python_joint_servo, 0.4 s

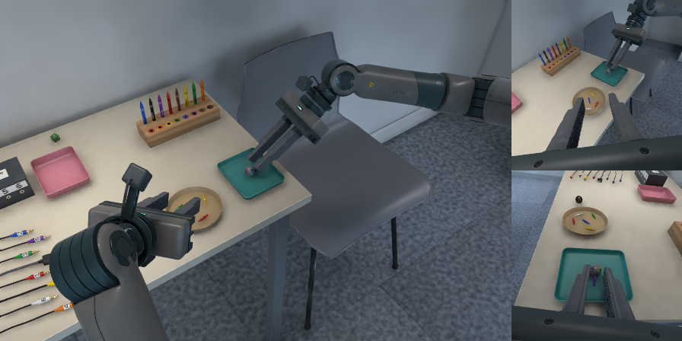R joints -6 57 8 111 -97 55 -30, 570 -428 794, 62 49 -62, 62 -79 0, 23. L joints 57 6 -36 87 78 -83 146, 646 -145 957, -3 -82 -57, -100 3 0, 42. Torso joints 619. Camera 433 305 1519, 13 -69 -71, -98 -19 0
right.servo_j([-0.110, 1.000, 0.145, 1.935, -1.686, 0.956, -0.528])
right.gripper.move(0.023)
left.servo_j([0.990, 0.096, -0.636, 1.514, 1.365, -1.450, 2.548])
left.gripper.move(0.042)
torso.move(0.619)

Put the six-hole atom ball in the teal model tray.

right.servo_j([-0.224, 1.118, 0.342, 2.022, -1.610, 1.069, -0.434])
right.gripper.move(0.037)
